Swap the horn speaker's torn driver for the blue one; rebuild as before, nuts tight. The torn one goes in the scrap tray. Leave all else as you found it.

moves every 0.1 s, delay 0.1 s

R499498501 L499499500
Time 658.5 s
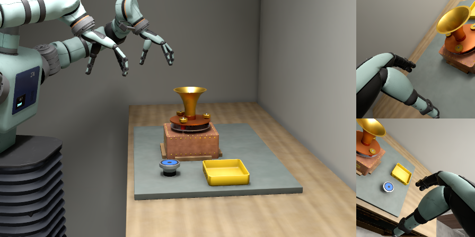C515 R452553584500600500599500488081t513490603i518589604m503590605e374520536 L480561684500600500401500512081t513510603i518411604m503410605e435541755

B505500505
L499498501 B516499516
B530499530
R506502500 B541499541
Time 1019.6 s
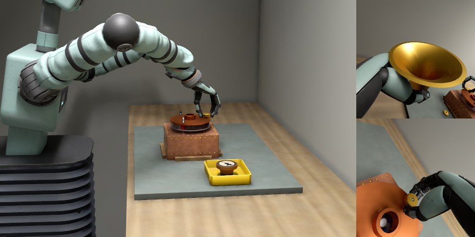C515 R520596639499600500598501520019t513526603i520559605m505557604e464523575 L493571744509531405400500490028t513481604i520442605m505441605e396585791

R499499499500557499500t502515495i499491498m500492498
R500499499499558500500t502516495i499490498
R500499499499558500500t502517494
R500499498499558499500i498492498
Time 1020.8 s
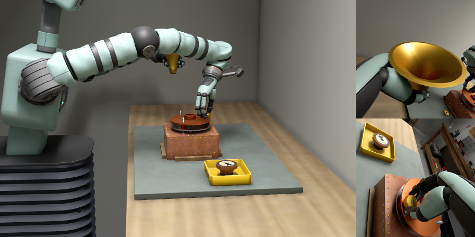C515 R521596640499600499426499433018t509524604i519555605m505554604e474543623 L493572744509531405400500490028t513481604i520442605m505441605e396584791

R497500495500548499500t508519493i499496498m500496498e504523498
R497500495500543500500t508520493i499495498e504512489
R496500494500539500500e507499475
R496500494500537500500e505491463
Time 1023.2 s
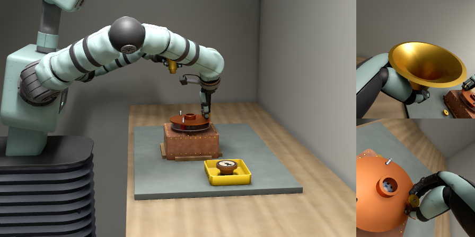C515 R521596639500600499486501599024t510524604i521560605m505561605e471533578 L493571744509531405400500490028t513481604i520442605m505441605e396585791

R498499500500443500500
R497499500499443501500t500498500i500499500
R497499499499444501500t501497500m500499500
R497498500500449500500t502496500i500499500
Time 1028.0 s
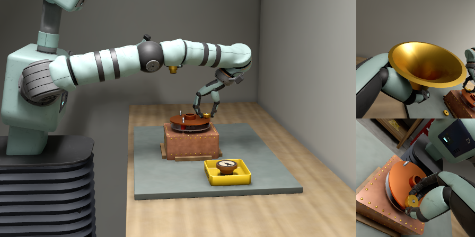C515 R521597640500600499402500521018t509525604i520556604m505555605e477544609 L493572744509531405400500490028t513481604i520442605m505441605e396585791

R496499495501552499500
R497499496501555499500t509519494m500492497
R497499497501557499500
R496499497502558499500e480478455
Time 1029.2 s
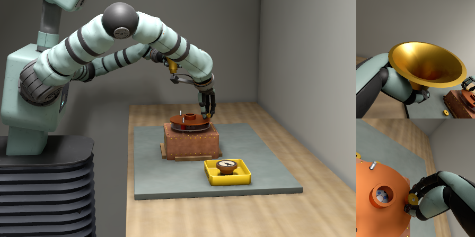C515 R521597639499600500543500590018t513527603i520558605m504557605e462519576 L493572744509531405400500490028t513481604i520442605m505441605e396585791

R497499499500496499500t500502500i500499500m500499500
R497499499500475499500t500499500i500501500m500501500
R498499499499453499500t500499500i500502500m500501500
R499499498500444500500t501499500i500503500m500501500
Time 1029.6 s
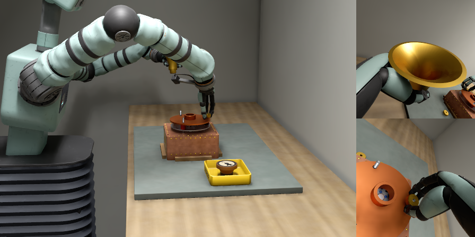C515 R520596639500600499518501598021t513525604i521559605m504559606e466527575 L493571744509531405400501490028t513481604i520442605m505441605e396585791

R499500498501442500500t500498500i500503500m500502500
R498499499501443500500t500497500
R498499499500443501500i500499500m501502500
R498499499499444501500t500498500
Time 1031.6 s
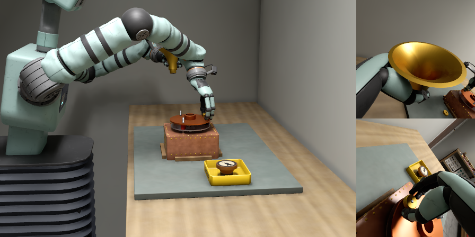C515 R520597639500600499550499414030t513518604i520560605m505561605e468521602 L493571744509531405400500490028t513481604i520442605m505441605e397586791

R499499499501444500500t500499500
R499499498501444500500
R499499498501444501500
R499499498500444501500
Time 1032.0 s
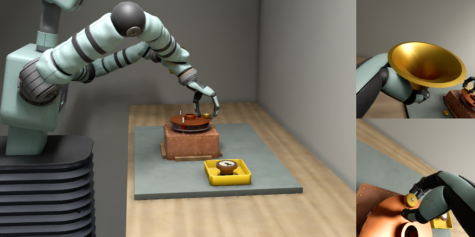C515 R520597640500600499598500483031t513518604i521561605m505561605e465520581 L493571744509531405400500490028t513481604i520442605m505440606e397586791

R499499498501444500500i499499500
R500499498501459500500t499504500i499495500m500495500
Ri499500500
Rm500498500
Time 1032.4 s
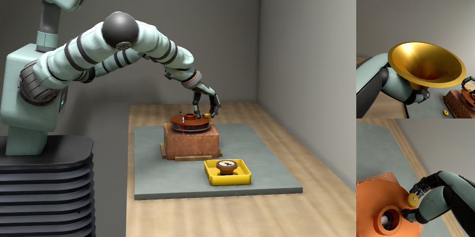C515 R520596639501600499587500549028t513520604i520560606m505559605e463526569 L493571744509531405400500490028t513481604i520442605m505440606e397586791

R498499499t500503501i500501500m500502500
R498499498501516500500t500501501m500499500
R499499498501538500500t501503499i500497499m500496499
R499499500500551500500t501510497i500493499m500492498
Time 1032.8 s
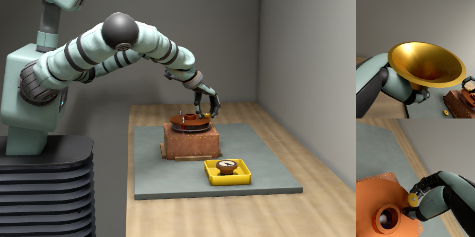C515 R520597639500600500594500533025t512523605i520561606m505559605e463523573 L493571744509531405400500490028t513481604i520442605m505440606e397586791

R499499500500556500500t502517494i499489498m500490497
R499498500500558500500i499490498m500492497
R499498499499558500500t503517494i499490497m500492497
R500498499499558500500
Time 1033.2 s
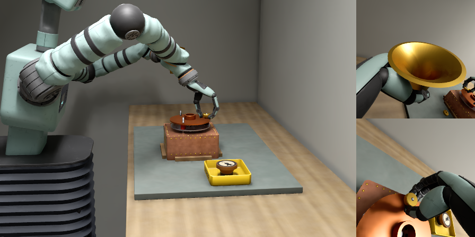C515 R520597640499600501588501452017t512526604i520557605m505554604e467520593 L493572744509531405400500490028t513481604i520442605m505440606e397586791

R500498498499558499500
R500499498499558499500t504519493i498492498m500494498
R500499498500558500500m500495498
R500499497500557500500
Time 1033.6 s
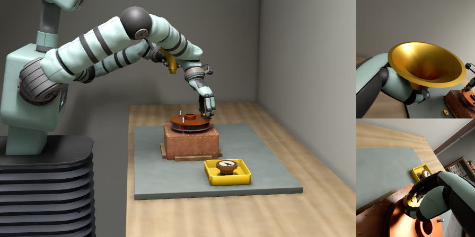C515 R520597640500600500519500402017t511524604i520556604m505552604e470526612 L493572744509531405400500490028t513481604i520442605m505440606e397586791

R500499496500557500500t506519494
R500499496500558500500
R499499496500558500500
R499499496500556499500t509520494i499495499m499496499
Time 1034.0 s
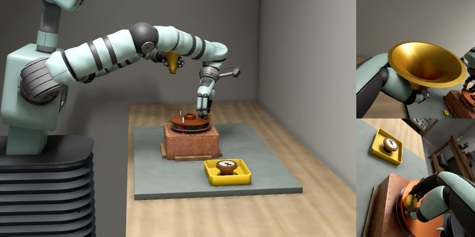C515 R520597640499600500437499423018t509523604i520554604m505552604e474540622 L493572744509531405400500490028t513481604i520442605m505440606e397586791

R498499495500554499500
R498499495500549499500t509518494i499495499
R497500494500542500500t509516495i499495499e506506481
R496500493500538500500t508514496m501496499e505493468
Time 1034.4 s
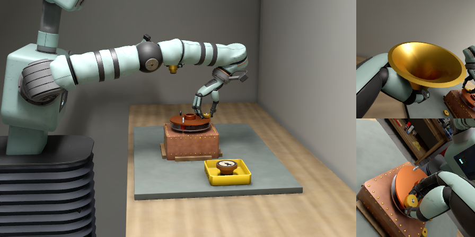C515 R521597640500600499401500488018t510525604i519556605m504553605e477549619 L493572744509531405400500490028t513481604i520442605m505440606e397586791

R496500493500539500500t508514496i500495499m501497499e503487459
R497500493501544499500t504513496m501495498e501485449
R497499494501550499500e497484443
R497499495501555499500e489481440
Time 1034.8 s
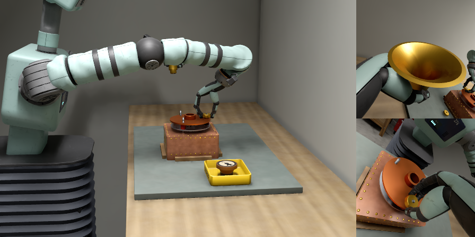C515 R521597640500600499413501549018t508524604i520555605m505554605e477541598 L493572744509531405400500490028t513481604i520442605m505440606e397586791

R497500495501558500500t507516495i499494498m500492497
R497500496502559500500t508517495i499493498
R497499496501558500500t508517495 Lm499507497
R496499497501558500500i498492498m500490496
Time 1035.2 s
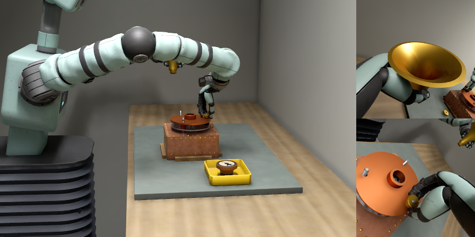C515 R521597640500600499481501598017t506526603i521556605m505556605e469531576 L493572744509531405400500490028t513481604i520442605m505440606e397586791

R496499497501554499500
R496499497502534499500
hold
hold
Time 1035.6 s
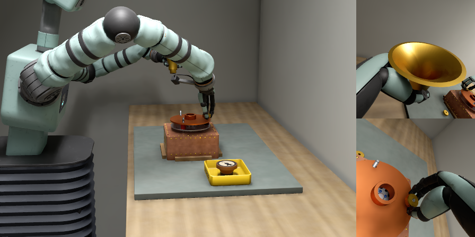C515 R521597639501600500542500591017t507527603i520557605m505556605e462521574 L493572744509531405400500490027t513481604i520442605m505441605e397586791

hold
R497499498500501501500t504511497i499492498m500492497
R497499498500497501500t501504499i500497499m500497499
R497499498499476500500t500499500i500501500m500501500e512520498
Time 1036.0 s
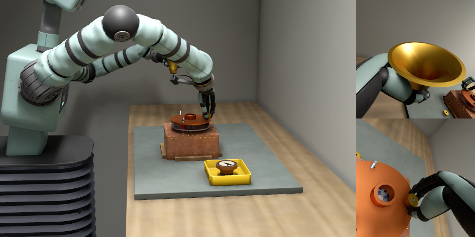C515 R521597639500600500542500591017t508527603i520557605m505556605e462521574 L493572744509531405400500490027t513481604i520442605m505441605e397586791

R497500498499454500500t500499500i500501500m500501500
R497500498500444501500t500498500i500501500m500501500
R498500498500442501500t500498500i500502500m500501500
R498500499500442500500t500496500i500504500m501502500
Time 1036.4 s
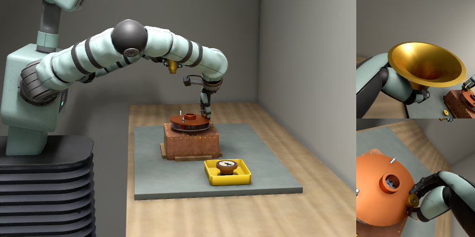C515 R521597639500600499475501597022t507525603i521559605m504560606e472535580 L493571744509531405400500490027t513481604i520442605m505441605e397586791

R498500500501442500500m501502500
R499501499500443501500m501502500
R499500499499446501500i500502500
R498500501500456500500m500502500
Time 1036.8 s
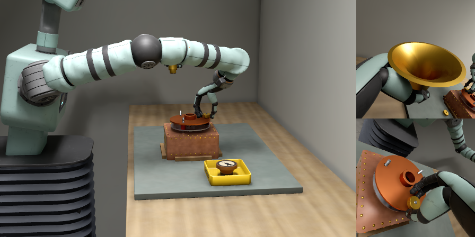C515 R521597638500600500410500544028t507522603i520563605m505561605e478544605 L493571744509531405400500490027t513481604i520442605m505441605e397586791

R497500501500465500500m500501500
R496499500500470500500m500499500
R496500500500470499500
R496500499500460499500i500498500
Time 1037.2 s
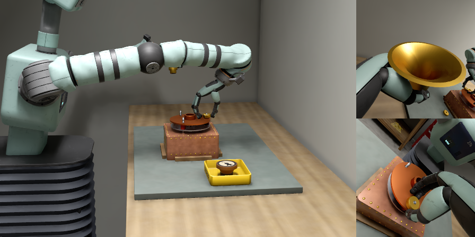C515 R521597640500600500400500493027t507521603i520564605m505559605e476548619 L493572744509531405400500490027t513481604i520442605m505441605e397586791

R496500497500449500500i500497500m500504501
R496500497500443500500m501507501
R496499498500442500500m500508502e494469492
R497499499500442500500m500504501
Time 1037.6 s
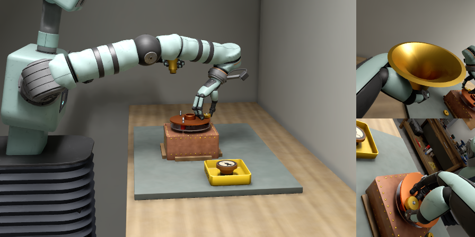C515 R521597639500600500433499426029t507519604i520561605m505561605e473537621 L493572744509531405400500490027t513481604i520442605m505441605e397586791

R498499499501442500500t500503499m500500501
R499499499501442500500t500504499m500499500
R499499499500443500500
R498499499500444500500t500503500
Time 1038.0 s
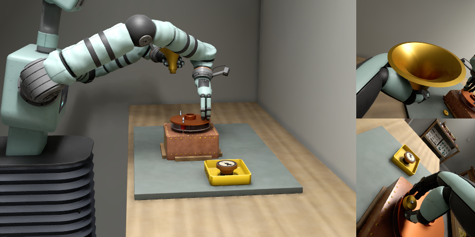C515 R520597639500600499515499401028t507520603i520561605m505561605e470524609 L493571744509531405400500490027t513481604i520442605m505441605e397586791

R498499499501443500500t500503500
R499499498501443500500t500501500
R498499498501444500500t500499500
R498499498500444500500t500498500
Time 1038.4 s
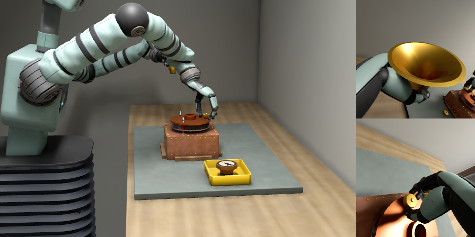C515 R520597639500600500585500448026t507523603i520561605m505561605e466519590 L493571744509531405400500490027t513481604i520442605m505441605e397586791

R499500498500444501500t501497500
R499500498501444501500t503497501
R500499498501446500500t505500501m501498500
R501499498501466500500t504503501m501495500
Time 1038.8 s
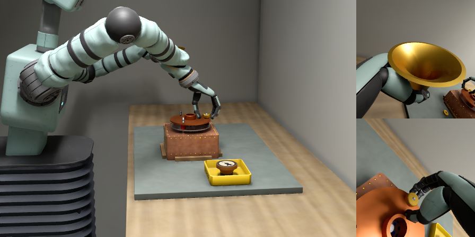C515 R520597639500600499595500531029t509520604i520562605m505561605e463525570 L493571744509531405400500490027t513481604i520442605m505441605e397586791

R500499498501489500500m501500500
Rt501504500m500501500
R499500499500504500500t501501500i499498500m500498499
R499500499500521500500t501507498i499495499m500494498
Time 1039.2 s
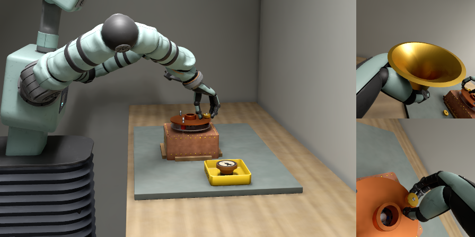C515 R520597639500600500587500549026t512523604i520562605m506560606e463526569 L493571744509531405400500490027t513481604i520442605m505441605e397586791

R499500499500541501500t502513496i499492498m500490497
R499500499500552500500t502517494i499489497m499489496
R499499499500555499500i499491498
R499499499500556499500t502515495i499491498m499491497
